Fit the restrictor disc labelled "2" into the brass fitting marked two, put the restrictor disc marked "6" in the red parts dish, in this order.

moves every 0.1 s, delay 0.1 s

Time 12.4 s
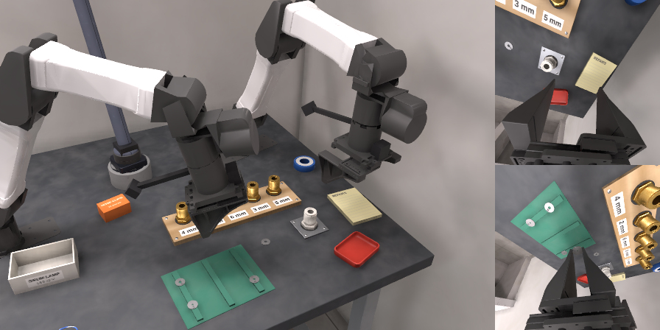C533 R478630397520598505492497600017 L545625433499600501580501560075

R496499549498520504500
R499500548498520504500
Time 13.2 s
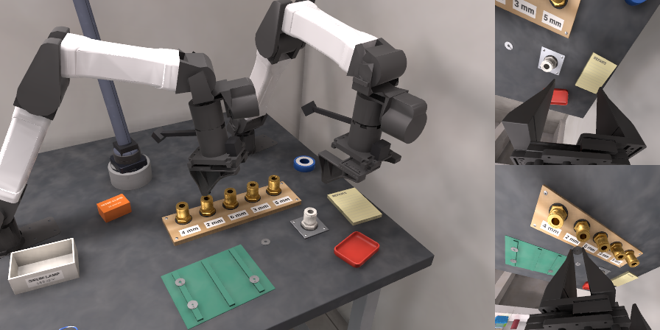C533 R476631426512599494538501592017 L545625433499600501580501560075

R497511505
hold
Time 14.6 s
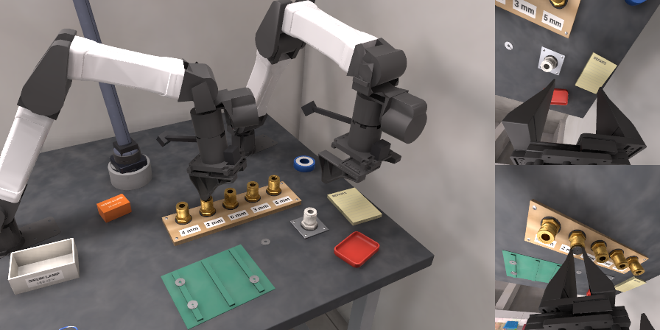C533 R475636429510599494544501590017 L545625433499600501580501560075

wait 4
R500507502500500500505
hold
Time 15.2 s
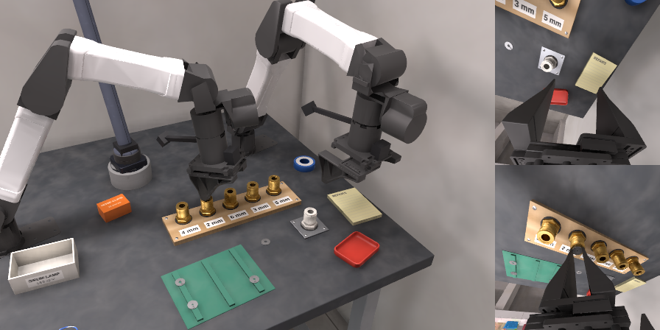C533 R475636429511599494544501590017 L545625433499600501580501560075

hold
hold
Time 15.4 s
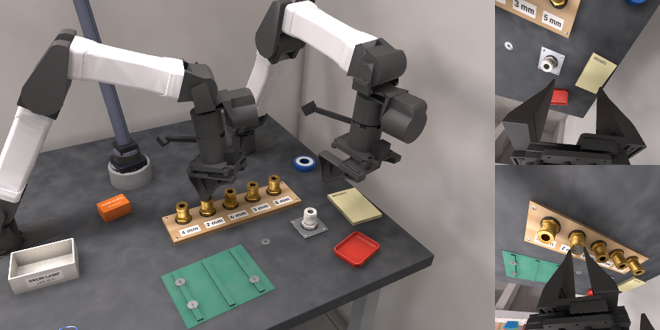C533 R475636429511599494544501590022 L545625433499600501580501560075

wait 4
R500495502
R501486502501500500500
R504488501504500506500
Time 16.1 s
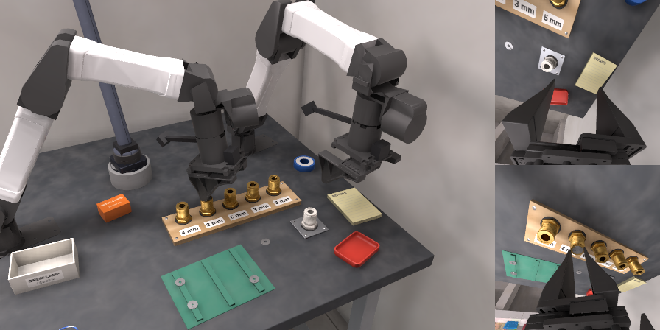C533 R475636429511599494544501590022 L545625433499600501580501560075

R508498500506500511500
R507506499505500511484
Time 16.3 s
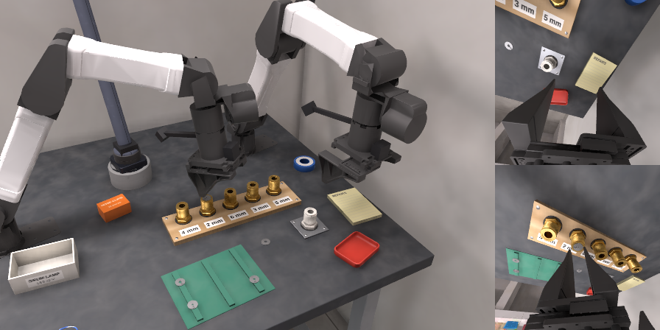C533 R475633429508600495544501590022 L545625433499600501580501560075

R502508497503501507500
R499504497
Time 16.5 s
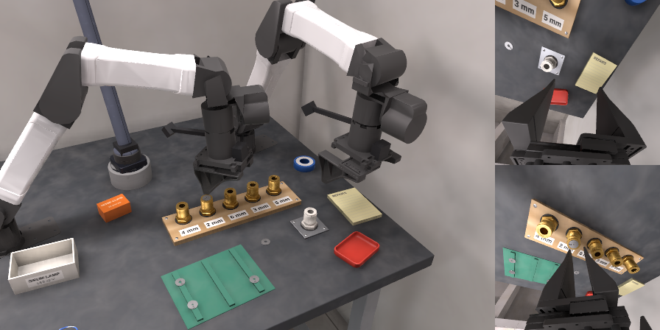C533 R477633430501600499544501590018 L545625433499600501580501560075

hold
hold
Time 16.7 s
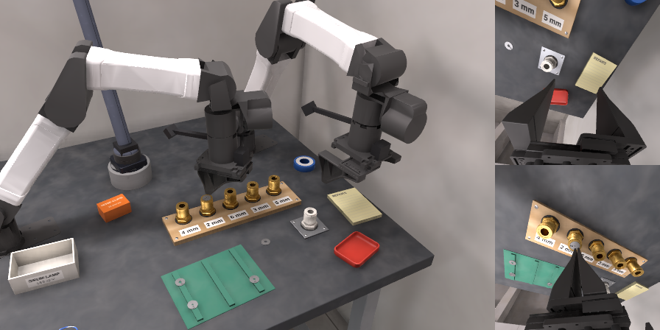C533 R477634429500600500544500590002 L545625433498600501580501561075

R499503499501500500500
R498504498501500499500
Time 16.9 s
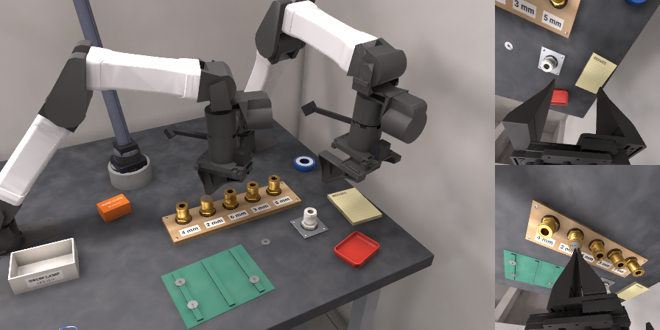C533 R477634429500600500544500590002 L545625433499600501580501560075

R497505497
R498502497
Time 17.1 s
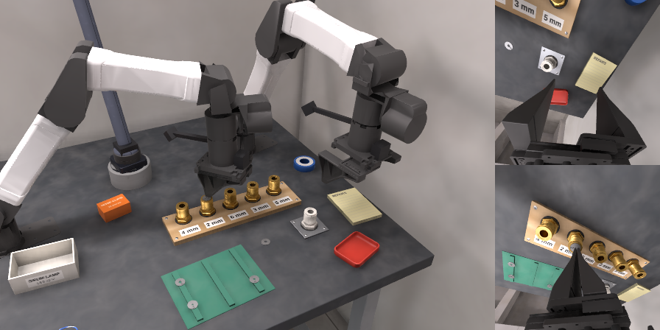C533 R476636429499600500544501590002 L545625433499600501580501560075

R498500497
R498500496
